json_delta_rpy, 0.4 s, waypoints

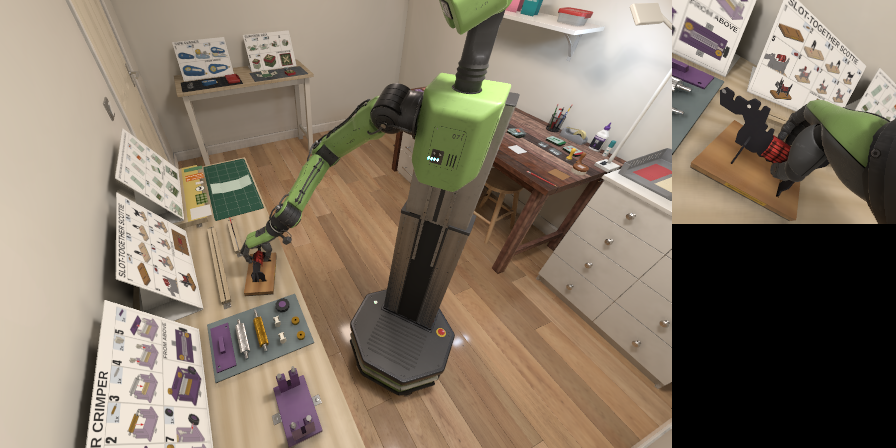R 373 -498 83, 8 -9 -99, 57 -81 12, 38, tips 15 20 124, 24 73 125, 7 74 126, -10 40 63. Base. Camera 867 105 940, -63 -36 -69, -49 87 0

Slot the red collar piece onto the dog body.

{"arm": {"position": {"x": 0.1, "y": -0.5, "z": 10.3}, "rotation": {"roll": -0.9, "pitch": 0.0, "yaw": 0.0}, "thumb": {"thumb_x": 0.1, "thumb_y": -0.3, "thumb_z": 0.0}, "middle": {"middle_x": 0.0, "middle_y": 0.1, "middle_z": 0.0}, "ring": {"ring_x": 0.0, "ring_y": -0.4, "ring_z": 3.0}}}
